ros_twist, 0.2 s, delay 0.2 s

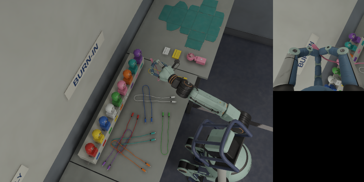R 526 -126 556, 89 -45 -9, -11 -1 -99, 1, tips 0 -6 130, 9 4 133, -9 4 133. Base. Camera 211 709 1868, 22 -42 -88, -92 -40 -4

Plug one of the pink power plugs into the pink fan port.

twist: {linear: {x: -0.006, y: 0.048, z: 0.229}, angular: {x: -0.18, y: -0.38, z: 0.15}}
gripper: {position: 0.000}
thumb: {thumb_x: 0.000, thumb_y: 0.000, thumb_z: 0.000}
index: {index_x: 0.000, index_y: 0.000, index_z: 0.000}
middle: {middle_x: 0.000, middle_y: 0.000, middle_z: 0.000}
cmd_vel: {linear: {x: 0.000, y: 0.000}, angular: {z: 0.00}}
